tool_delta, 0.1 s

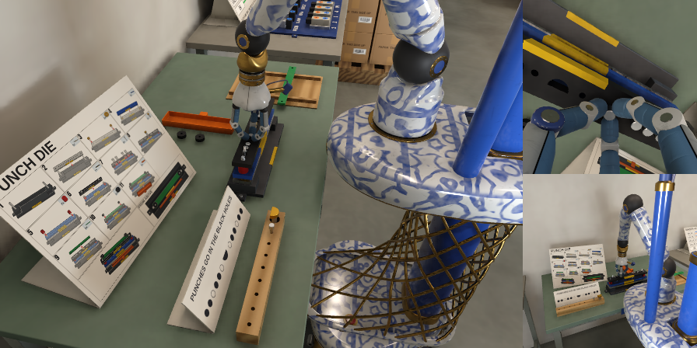R -25 594 824, -3 100 -1, -20 -2 -98, 8, tips 0 -12 146, 10 6 146, -11 6 147. Base. Camera 1530, 0 66 75, 100 0 0

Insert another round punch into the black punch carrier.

R500500501500500500502t500498500i501500500m499500500 B500500500
